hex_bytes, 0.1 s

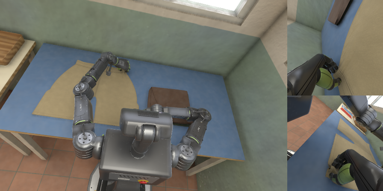R 109 966 462, 0 100 0, -97 0 24, 21, tips 15 28 125, 21 64 127, 4 64 126, -12 65 122, -27 66 109. L 25 966 897, 6 90 43, -100 5 3, 24, tips 15 -26 125, 21 -68 126, 4 -63 126, -12 -64 122, -27 -70 109. Base. Camera 983, 15 81 57, 98 -18 0

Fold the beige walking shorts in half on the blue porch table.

8048137FE800800800E8F8008148018008008008007E98018007EA8007FF7EB800804811802800800800E167FE7EB7FA8008237FC80081B8008008158007FF812800800800800
